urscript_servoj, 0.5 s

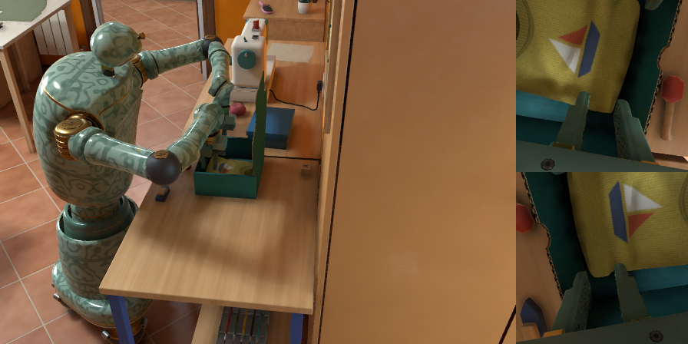R joints 108 27 -89 110 -114 100 -38, 467 -42 80, -8 15 -98, 100 0 -8, 27. L joints 118 35 -101 114 126 -82 10, 472 70 82, -7 -25 -97, -100 0 7, 27. Torso joints 161. Base. Camera 806 -1396 1026, -10 81 -58, 99 13 0
servoj([1.8885, 0.4692, -1.5514, 1.9205, -1.9908, 1.7396, -0.6580]) # right
rq_move(193) # right
servoj([2.0570, 0.6046, -1.7573, 1.9909, 2.2004, -1.4250, 0.1760]) # left
rq_move(192) # left
set_torso([0.161])
set_base([0.000, 0.000, 0.0000])

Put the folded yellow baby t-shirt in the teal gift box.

servoj([1.9083, 0.4667, -1.5457, 1.9212, -1.9841, 1.7544, -0.6604]) # right
servoj([2.0741, 0.6051, -1.7486, 1.9874, 2.2279, -1.4395, 0.1742]) # left
